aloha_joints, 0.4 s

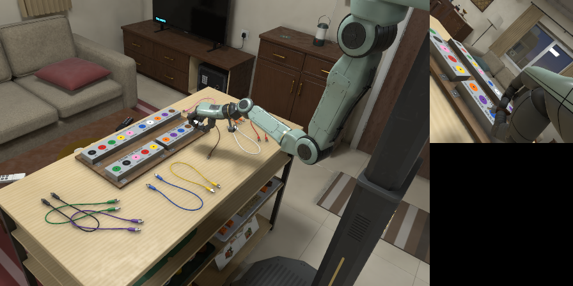R joints 13 1 92 46 -42 -63, 654 -4 102, 48 6 -88, 78 42 46, 0, tips 23 42 129, 26 67 131, 8 54 76, -13 51 67. Torso joints 763. Base. Camera -179 964 931, 49 -65 -58, -76 -64 9
[0.228, 0.015, 1.604, 0.811, -0.738, -1.098, 0.00, 0.023, 0.042, 0.129, 0.026, 0.067, 0.131, 0.008, 0.054, 0.076, -0.013, 0.051, 0.067, 0.763, 0.000, 0.000, 0.000]

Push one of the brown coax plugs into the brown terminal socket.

[0.244, 0.037, 1.583, 0.912, -0.748, -1.472, 0.00, 0.023, 0.047, 0.127, 0.026, 0.061, 0.129, 0.008, 0.054, 0.076, -0.013, 0.051, 0.067, 0.763, 0.000, 0.000, 0.000]
